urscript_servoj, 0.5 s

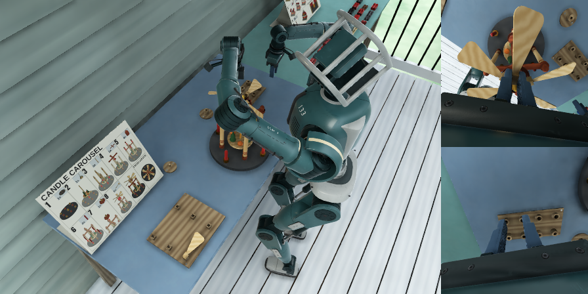R joints 99 95 -93 130 94 -96 44, 297 -382 183, 0 0 -100, 15 99 0, 28. L joints 123 10 -97 87 -54 92 87, 394 -22 340, -5 0 -100, 22 -98 -1, 11. Torso joints 407. Base. Camera 120 934 1249, 20 -59 -78, -95 -32 0
servoj([1.7339, 1.6549, -1.6159, 2.2768, 1.6349, -1.6724, 0.7720]) # right
rq_move(190) # right
servoj([2.1534, 0.1757, -1.6964, 1.5102, -0.9496, 1.6046, 1.5260]) # left
rq_move(230) # left
set_torso([0.407])
set_base([0.000, 0.000, 0.0000])

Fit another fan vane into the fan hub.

servoj([2.1530, 0.1538, -1.6974, 1.5160, -0.9388, 1.5759, 1.5998]) # left
rq_move(255) # left
set_base([0.000, 0.000, -0.0002])
